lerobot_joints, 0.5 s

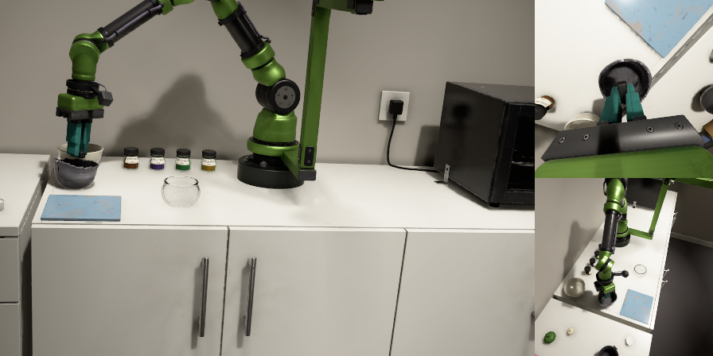R joints -13 33 -2 93 -14 58 38, 464 96 85, 7 1 -100, 68 73 6, 14. Camera 359 1645 463, -20 -94 -26, -98 19 8
{"j1.pos": -13.4, "j2.pos": 32.6, "j3.pos": -2.4, "j4.pos": 93.4, "j5.pos": -14.1, "j6.pos": 58.2, "j7.pos": 38.0, "grip.pos": 15}

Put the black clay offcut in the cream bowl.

{"j1.pos": -13.6, "j2.pos": 31.1, "j3.pos": -2.5, "j4.pos": 92.8, "j5.pos": -14.9, "j6.pos": 61.0, "j7.pos": 37.1, "grip.pos": 8}
